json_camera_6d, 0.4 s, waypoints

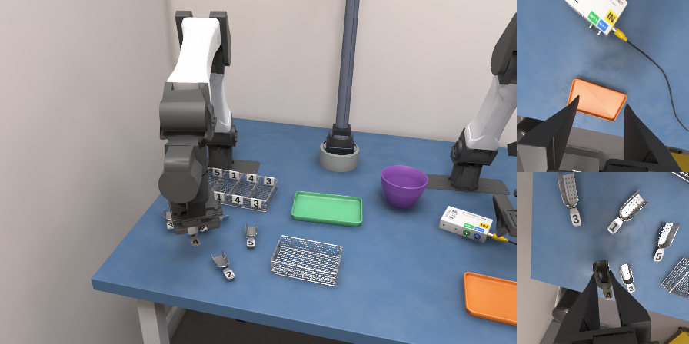R -125 100 846, -2 86 50, 96 -13 26, 23. L 445 103 767, -1 86 51, 98 10 -15, 75. Camera 580, 1 -86 -50
{"right": {"position": [-0.125, 0.100, 0.846], "rotation": [-0.287, -0.488, 0.824, 0.958, -0.129, 0.257], "gripper": 0.023}, "left": {"position": [0.445, 0.103, 0.767], "rotation": [0.180, -0.497, 0.849, 0.984, 0.100, -0.150], "gripper": 0.075}}

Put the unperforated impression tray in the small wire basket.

{"right": {"position": [-0.012, 0.101, 0.831], "rotation": [-0.691, -0.371, 0.620, 0.722, -0.321, 0.613], "gripper": 0.014}, "left": {"position": [0.445, 0.103, 0.767], "rotation": [0.180, -0.497, 0.849, 0.984, 0.100, -0.150], "gripper": 0.075}}
